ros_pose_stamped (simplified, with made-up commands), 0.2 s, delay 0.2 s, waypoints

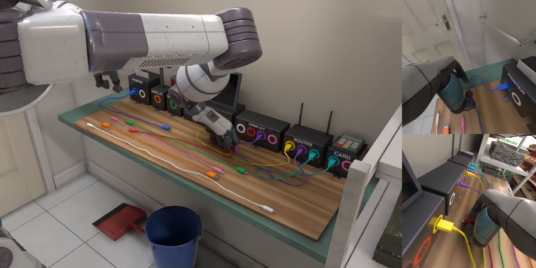R 705 -181 12, 27 -3 -96, -5 -100 2, 9, tips 25 37 133, 26 79 135, 9 54 93. L 630 353 110, 27 5 -96, 12 -99 -2, 13, tips 24 -35 133, 26 -82 135, 9 -54 93. Base. Camera -223 -839 730, 66 55 -51, 64 -77 0
right_pose: {position: {x: 0.7053, y: -0.1812, z: 0.0121}, orientation: {x: 0.990, y: -0.024, z: 0.138, w: 0.011}}
right_gripper: {position: 0.0087}
right_thumb: {thumb_x: 0.0247, thumb_y: 0.0373, thumb_z: 0.1328}
right_index: {index_x: 0.0263, index_y: 0.0790, index_z: 0.1350}
right_middle: {middle_x: 0.0088, middle_y: 0.0539, middle_z: 0.0929}
left_pose: {position: {x: 0.6300, y: 0.3533, z: 0.1105}, orientation: {x: -0.988, y: -0.060, z: -0.139, w: 0.017}}
left_gripper: {position: 0.0132}
left_thumb: {thumb_x: 0.0244, thumb_y: -0.0347, thumb_z: 0.1330}
left_index: {index_x: 0.0256, index_y: -0.0822, index_z: 0.1354}
left_middle: {middle_x: 0.0086, middle_y: -0.0543, middle_z: 0.0926}
base: {forward: 0.0000, left: 0.0000, turn_left: 0.000}

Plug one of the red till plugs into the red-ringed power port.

right_pose: {position: {x: 0.7047, y: -0.1836, z: 0.0115}, orientation: {x: 0.989, y: 0.053, z: 0.139, w: 0.001}}
right_gripper: {position: 0.0096}
right_thumb: {thumb_x: 0.0247, thumb_y: 0.0362, thumb_z: 0.1327}
right_index: {index_x: 0.0262, index_y: 0.0782, index_z: 0.1347}
right_middle: {middle_x: 0.0088, middle_y: 0.0544, middle_z: 0.0922}
left_pose: {position: {x: 0.6293, y: 0.3533, z: 0.1105}, orientation: {x: -0.988, y: -0.060, z: -0.140, w: 0.021}}
left_gripper: {position: 0.0133}
left_thumb: {thumb_x: 0.0242, thumb_y: -0.0341, thumb_z: 0.1333}
left_index: {index_x: 0.0255, index_y: -0.0824, index_z: 0.1355}
left_middle: {middle_x: 0.0086, middle_y: -0.0544, middle_z: 0.0928}
base: {forward: 0.0000, left: 0.0001, turn_left: 0.000}
